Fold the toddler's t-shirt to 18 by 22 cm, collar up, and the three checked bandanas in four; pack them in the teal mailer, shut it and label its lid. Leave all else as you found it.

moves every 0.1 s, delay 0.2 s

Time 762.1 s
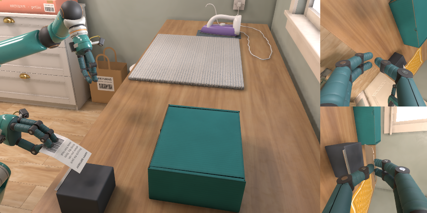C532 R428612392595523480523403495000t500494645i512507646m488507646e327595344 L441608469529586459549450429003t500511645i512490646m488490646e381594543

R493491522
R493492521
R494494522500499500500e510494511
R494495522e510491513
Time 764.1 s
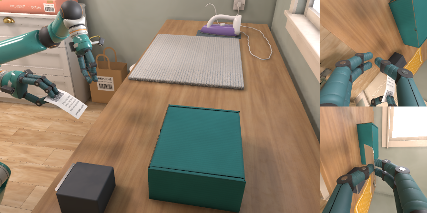C532 R417603435596524483523403496000t500494645i512507646m488507646e347589371 L441608469529586459549450429003t500511645i512490646m488490646e381594543

B501500500
B506500500
B514500500
B524500500
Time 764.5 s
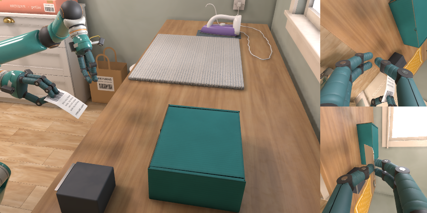C532 R417603435596524483523403496000t500494645i512507646m488507646e348589371 L441608469529586459549450429003t500511645i512490646m488490646e382594543

B535500500
B544500500
B551500500
B557500500
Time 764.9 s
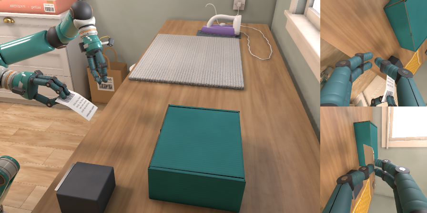C532 R431603431596524483523403496000t500494645i512507646m488507646e362589367 L455608466529586459549450429003t500511645i512490646m488490646e396594540

B562500500
B565500500
B568500500
B568500500
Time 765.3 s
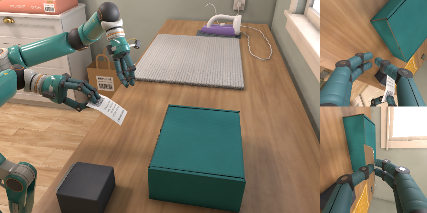C532 R457603425596524483523403496000t500494645i512507646m488507646e387589361 L481608460529586459549450429003t500511645i512490646m488490646e421594533

B567500500
B564500500
B560500500
B554500500
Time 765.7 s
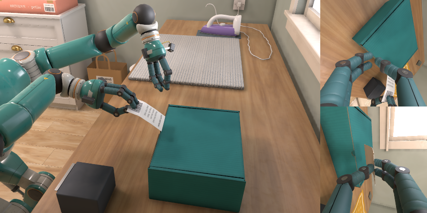C532 R485603418596524483524403496000t500494645i512507646m488507646e416589354 L509608453529586459550450429003t500511645i512490646m488490646e450594526

B547500500
B539500500
B530500500
B520500500
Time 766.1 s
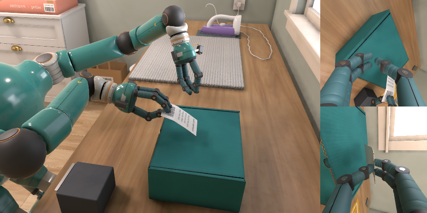C532 R506604413596524483524403496000t500494645i512507646m488507646e436589349 L530608448529586459550450429003t500511645i512490646m488490646e471594522

B510500500
hold
hold
hold
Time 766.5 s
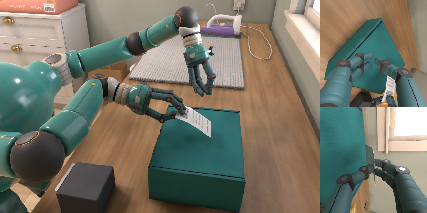C532 R512604412596524483524403496000t500494645i512507646m488507646e442589348 L535608446529586459550450429003t500511645i512490646m488490646e476594520

hold
hold
R503501501 L501500497
R507502502 L502500494500501500500
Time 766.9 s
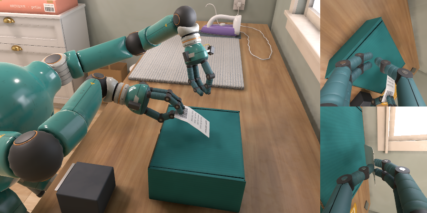C532 R511603412596524483523403496000t500494645i512507646m488507646e442589348 L535608446529586459549450429003t500511645i512490646m488490646e476594520

R511505503500501500500 L503500489501502500500
R513506504500502500500 L504500486501502501500
R513507505 L505500484500502501500
R512507504500501500500 L505501483500503500500
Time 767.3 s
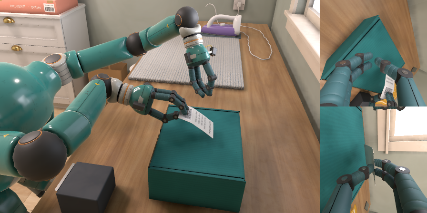C532 R515605413595524482523403496000t500494645i512507646m488507646e444590351 L536608442528587459548451428003t500511645i512490646m488490646e477594515

R509507502500501500500 L505502482501503500500
R505507501500501500500 L505501482501503501500
R502507500 L504501482501503501500
R501507500 L504502482500503500500
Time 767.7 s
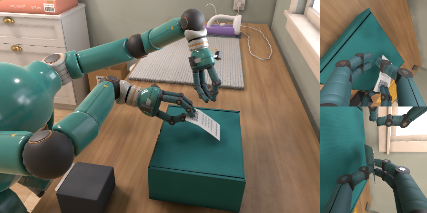C532 R519608414595524480523403495000t500494645i512507646m488507646e445592353 L538608435525588459546452425003t500511645i512490646m488490646e478593507

R501507500 L504502482500503500500
R501506500e501500500 L504502483501503500500
R500505500501500502500 L503503482501503500500
R500505500501500503500 L502504482500503500500
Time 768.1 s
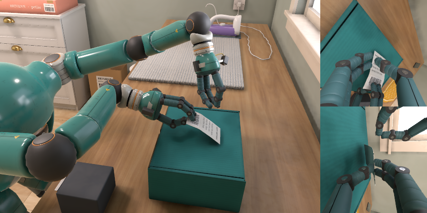C532 R520611414595524480524403496000t500494645i512507646m488507646e446594353 L540609427522588459542453422003t500511645i512490646m488490646e479591498

R499506500501500504500 L502506482500503501500
R498504500501500504500 L502507482500503501500
R498503500501500504500 L501507483501503501500
R498504500501500505500 L500508485501502501500
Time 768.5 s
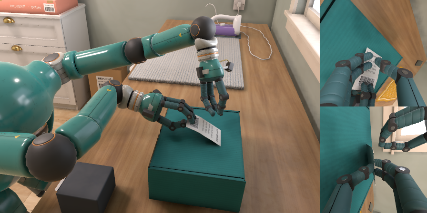C532 R520613415594529481529404494000t500494645i512507646m488507646e446594353 L541612419519589458539454420003t500511645i512490646m488490646e478591488

R498504500501500506500 L499508486
R498504500501500506500 L498508487
R498504501501500506500 L498507488
R498503501501500506500 L499507490
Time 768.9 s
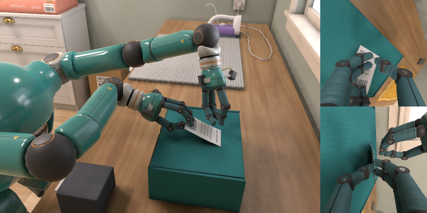C532 R519615415591537481536407492000t500494645i512507646m488507646e446594353 L540615413518589458538455419003t500511645i512490646m488490646e477591482

R499503500501500505500 L499506493
L499504496
R500501500500500501500 L499502498
hold
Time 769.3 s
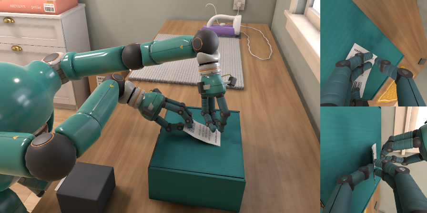C532 R518617415588543482542410491000t500494645i512507646m488507646e446594353 L540617410518589458538455419003t500511645i512490646m488490646e477592480

hold
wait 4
R499500500
hold
hold
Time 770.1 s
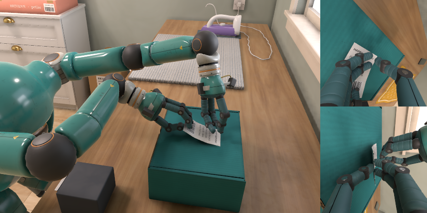C532 R518617415588544482543410491000t500494645i512507646m488507646e446594353 L540618409518589458538455419003t500511645i512490646m488490646e477593480

hold
L500501500
L500502500
L500504500
L500505500
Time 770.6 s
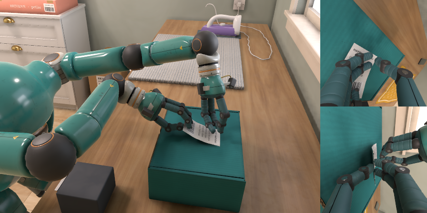C532 R518617415588544482543410491000t500494645i512507646m488507646e446594353 L540618410518589458538455419003t500511645i512490646m488490646e477593481

L500506500
L499506500
L499506500
L500506500
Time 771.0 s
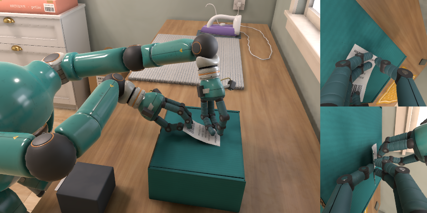C532 R518617415588544482543410491000t500494645i512507646m488507646e446594353 L539620409518589458538455419003t500511645i512490646m488490646e478594482

R501500500 L501506501
L501506500
R501501500 L500504500
L500503500
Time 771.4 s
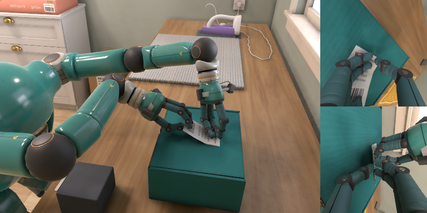C532 R518617415588544482543410491000t500494645i512507646m488507646e446594353 L540623410518589458538455419003t500511645i512490646m488490646e478596483

L500503500
hold
Li500498501
Lm500499501
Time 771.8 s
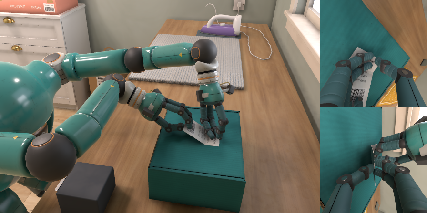C532 R518617415588544482543410491000t500494645i512507646m488507646e446594353 L539623410518589458538455419002t500511645i512492646m488491646e478596483

Rt500507497i500493497m500493497 Li500497501
Rt500502499i500498499m500498499 Li500496502
R501499500t500499500i500501500m500501500
Rt500498500i500502500m500502500 Lm500498501
Rt500497500i500504500m500504500 Li500495502
Rt500496500i500505500m500505500
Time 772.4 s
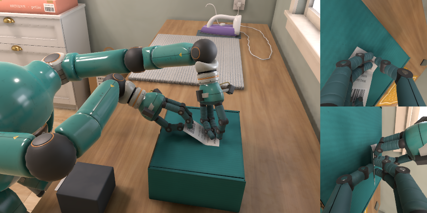C532 R518617415588544482543410491000t500493645i512508646m488508646e446594353 L539623410518589458538455419002t500511645i512492646m488491646e478596483

Rt500490500i500508500m500508500 Lm500498501
Rt500489500
Rt500489500 Li500494502
Rt500493501
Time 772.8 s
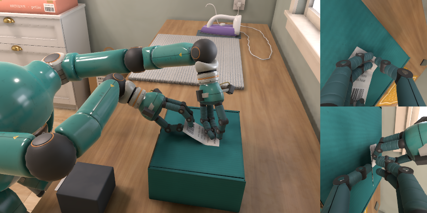C532 R518617415588544482543410491013t500484645i512515646m488515646e446594353 L539623410518589458538455419002t500511645i512491646m488491646e478596483

Rt500496501 Li500494503m500498502
R500500500
Rt500500501 Li500493502
R499499500t500501500 Li500493502m500497501
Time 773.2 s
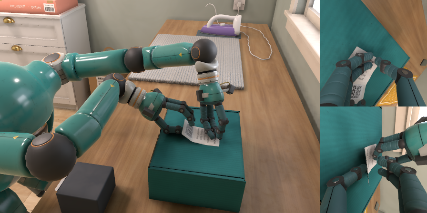C532 R518617415588544482543410491022t500477645i512516646m488516646e446594353 L539623410518589458538454419002t500511645i512491647m488491647e478596483

R497499500t500502500
R495499501t500503500
R494499501t500504500e499495501 Le500501501
R491498502
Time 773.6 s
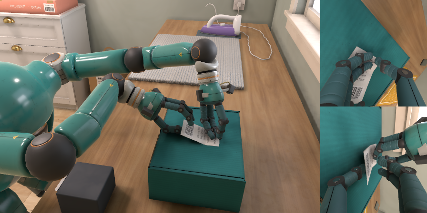C532 R517616415588544482543410491021t500478646i512516646m488516646e446594353 L539623409518589458538454419003t500511645i512490646m488490647e478596483

R488497503t500504499 Lm500497500
R487496503t500504498
R486496503t500504498
R487495503 Lm500498501
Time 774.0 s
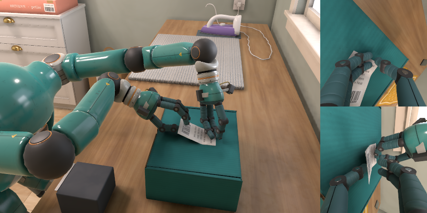C532 R513615416588543482543410491018t500481646i512516646m488516646e445592353 L539623410518589458538454419004t500511645i512490647m488490646e478596484

R488495502
R490495501
R492495501
R495497501 Lm500500501
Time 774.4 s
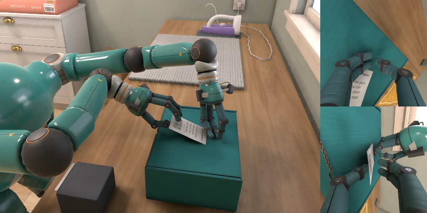C532 R508613417588543482543410491016t500484645i512516646m488516646e445591353 L539623410518589458538454419004t500511645i512490647m488489647e478596484

Rt500499500 Lm500501500
hold
Rt500499501
Rt500499501
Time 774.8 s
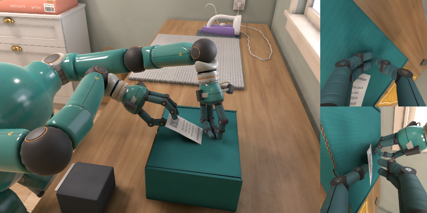C532 R506612417588544482543410491016t500483645i512516646m488516646e445590353 L539623410518589458538454419004t500511645i512490647m488490647e478596484

hold
hold
hold
Ri500496500m500496500 L501501500i500495503
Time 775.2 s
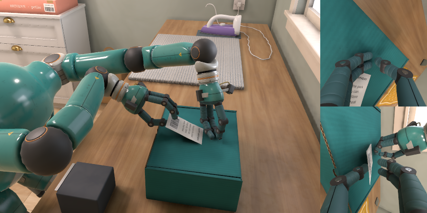C532 R506612417588544482543410491017t500482646i512516646m488516646e445590353 L539623410518589458538455419003t500511645i512490646m488490647e478596484

L501498500
Ri500495500 L500494500
Ri500495500m500496500 L499490501
Ri500495500m500496500 L498486502i500501499
Ri500495500m500496500 L498486504i500504498
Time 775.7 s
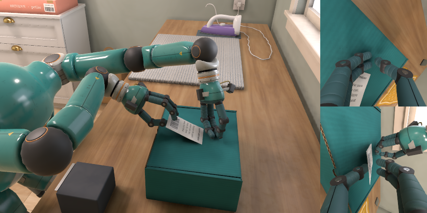C532 R506612417588544482543410491013t500482646i512512646m488513646e445590353 L539621410518589458538455419005t500511645i512486649m488490647e478595483

Ri500495500m500496500 L499486506i500504498
Ri500495500m500496500 L499487507
Rm500496500 L500489507
Rt500502499i500499499m500501500 L500490506500501500500
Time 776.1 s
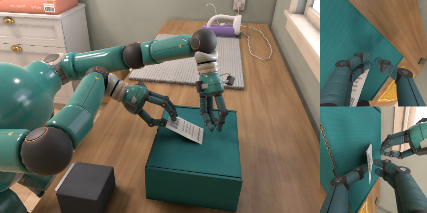C532 R506612417588544482543410491008t500482646i512507647m488508646e445590353 L539615412518589458538455419004t500511645i512489647m488490647e477591483

Rt500505498i500498498m500499499 L501492505
Rt500508497i500496498m500497498 L501495504
Rt500508497i500496498m500495498 L501498503
hold
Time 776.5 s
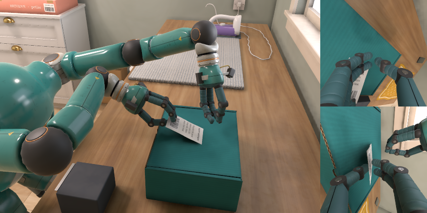C532 R506612417588544482543410491003t500485644i512503645m488506646e445590353 L539611414518589458537455419004t500511645i512489647m488490647e477589484

Rt500504499i500497499
hold
Ri500496499
R500499500501501499500t500504499m500497499
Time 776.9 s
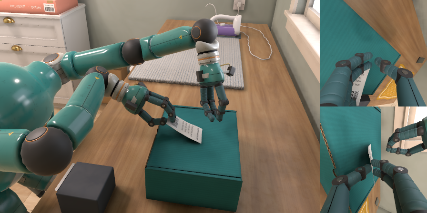C532 R506612417588544482543410491000t500488643i512502645m488504645e445590353 L539611415517589458537455419004t500511645i512489647m488490647e477589484

R500497500501501498500m500496499
R501495500502501496500
R501494500503501495500t500505498i500495498
R502495500503502494500e500498502
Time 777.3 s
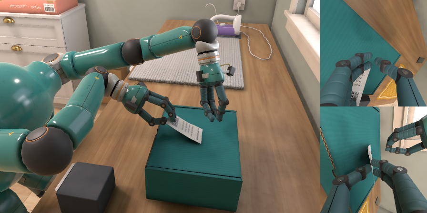C532 R506612417589542481541409490000t500488644i512502645m488504645e445590353 L539611415518589458537455419004t500511645i512489647m488490647e477589484

R503494500502502494500
R505494500501501493500
R508495499500500493500
R511498498499500494500
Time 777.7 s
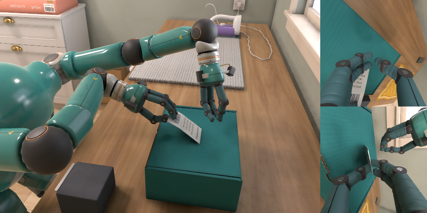C532 R507609417592535481532406486000t500488644i512501645m488504645e445590354 L539611415518589458537455419004t500511645i512489647m488490647e477589484

R512499497499500495500
R512501498499500497500
R513502497499500498500
R512504498499500498500 L500501499
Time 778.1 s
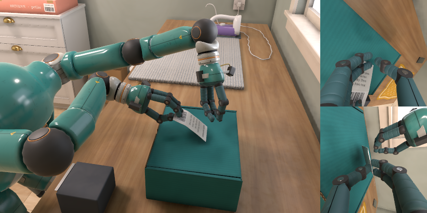C532 R512607416594526480524404487000t500488644i512501645m488504645e445591353 L539611415517589458537455419004t500511645i512489647m488490647e477589484

R511505498 L499502498
R507507499500500501500e500501499 L498503496
R504509499501500502500e500500500 L498504494
R500509500501500504500 L498506494
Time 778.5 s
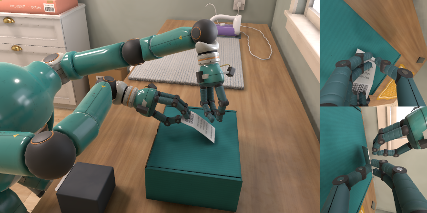C532 R517609415595525480522403488000t500488644i512501645m488504645e446593354 L539612414517589458537455419004t500511645i512489647m488490647e477590484

R498509500502500507500 L498508495
R497507501502500508500 L498508495
R497507500501500508500 L498507496
R498506500501500507500 L498506496
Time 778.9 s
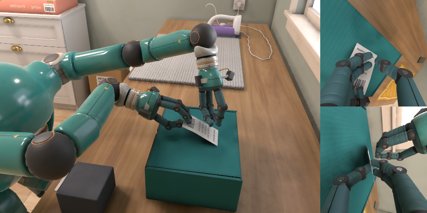C532 R517613415593532481530406485000t500488644i512501645m488504645e446593353 L538615412517589458537455419004t500511645i512489647m488490647e477592484

R499505500502500506500 L499506497
R499503501501500505500 L500505498
R499502500501500504500 L500504499
hold
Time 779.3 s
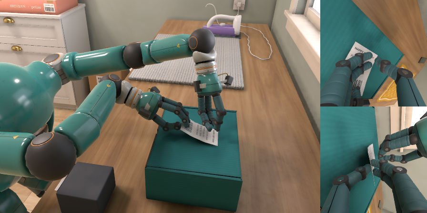C532 R516616415589542481539409483000t500488644i512501645m488504645e446594353 L537617410517589458537455419004t500511645i512489647m488490647e478593484

hold
hold
hold
hold
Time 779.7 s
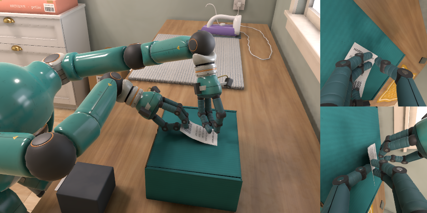C532 R516616415588544482541411483000t500488644i512501645m488504645e446594353 L537618410517589458537455419004t500511645i512489647m488490647e478593484

hold
L500499500
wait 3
L500501500
L500503500
L500504501
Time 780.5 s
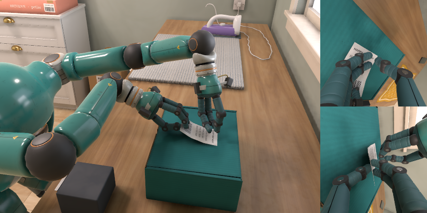C532 R516616415588544482541411483000t500488644i512501645m488504645e446594353 L537618410517589458537455419004t500511645i512489647m488490647e478593484

L500505501
L500506500
L500506500
L500506500
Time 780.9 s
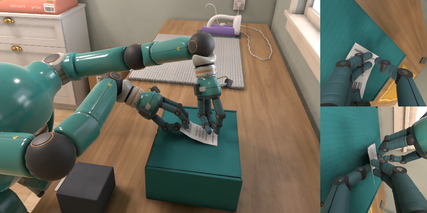C532 R516616415588544482541411483000t500488644i512501645m488504645e446594353 L537619410517589458537455419004t500511645i512489647m488490647e478595485

R501500500 L500506500
L500506500
R501501500 L500505500
L500504500
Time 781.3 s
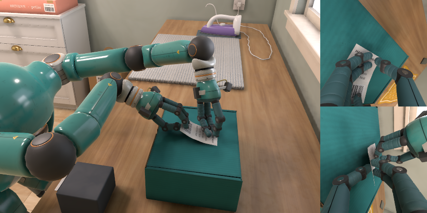C532 R516616415588544482541411483000t500488644i512501645m488504645e446594353 L537622410517589458537455419004t500511645i512489647m488490647e479596486

L500504500
hold
Li500499500
Li500498500
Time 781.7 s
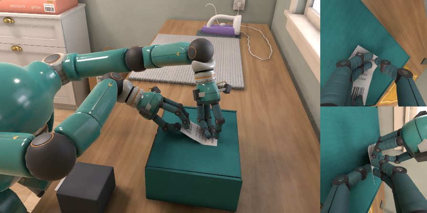C532 R516616415588544482541410483000t500488644i512501645m488504645e446594353 L537623410518589458537454419002t500511645i512491646m488491647e479597487

hold
Rt500504498i500496498m500498499 Li500497501
Rt500501500i500499500m500499500
Rt500499500i500501500m500501500 Lm500498500
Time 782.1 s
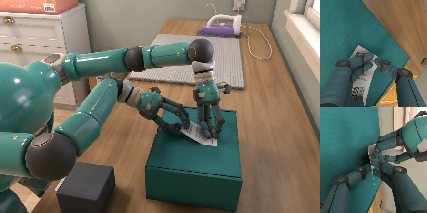C532 R516616415588544482541411483000t500488644i512501645m488504645e446594353 L537623410518589458537454419002t500511645i512491646m488491646e479597487

Rt500498500i500502500m500502500
Rt500496500i500504500m500504500 Li500496502
Rt500495500i500505500m500505500 Lm500498501
Rt500492501i500512501m500510501
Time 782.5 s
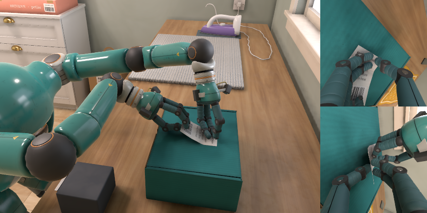C532 R516616415588544482541411483000t500487644i512503645m488505645e446594353 L537623410518589458537454419002t500511645i512491646m488491646e479597487

Rt500491501i500511501m500509501
Rt500492501i500509501m500507501 Li500495502
Rt500494501
Rm500502500
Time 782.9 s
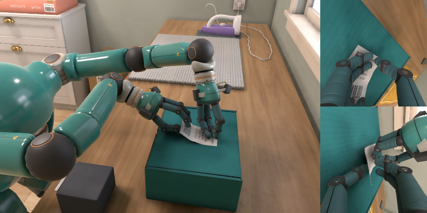C532 R516616415588544482541410483018t500478645i512513646m488514646e446594353 L537623410518589458537454419003t500511645i512491646m488490646e479597487

Ri500501500 Lm500498501
Ri500501500 Li500495502
R500499501t500501500
Rt500502500
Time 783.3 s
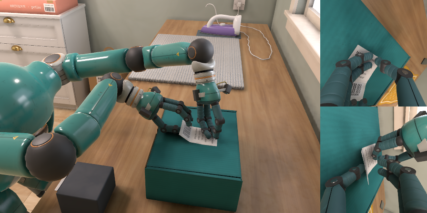C532 R516616415588544482541410483026t500474646i512516647m488516646e446594353 L537623410518589458537454419003t500511645i512491646m488490646e479597487

Rt500503500 Li500494502
Rt500503500
R500499500t500503499
Rt500503499
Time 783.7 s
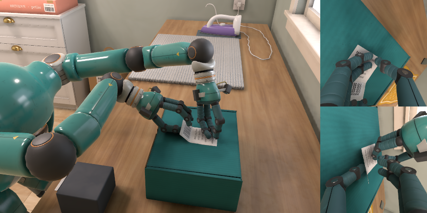C532 R516616415588544482541410483025t500475646i512517647m488517646e446594353 L537623410518589458537454419003t500511645i512491646m488490647e479597487

Rt500503499
Rt500503499 Lm500499501
Rt500504499
hold
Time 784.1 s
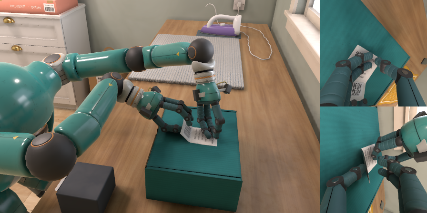C532 R517616415588544482541410483024t500476646i512517647m488517646e446594353 L537623410518589458537454419003t500511645i512491646m488490647e479597487

Li500493503
R499499500
R499498500t500503499
R498498501
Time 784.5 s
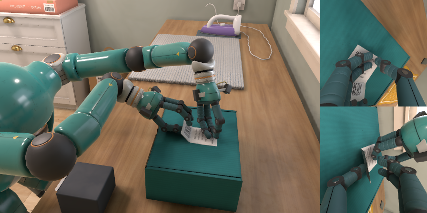C532 R517616415588544482541410483023t500477646i512517647m488517646e446594353 L537623410518589458537454419003t500511645i512491646m488490647e479597487

R497498501
R496497501t500502499
R496499500t500501500
R495500501t500503500
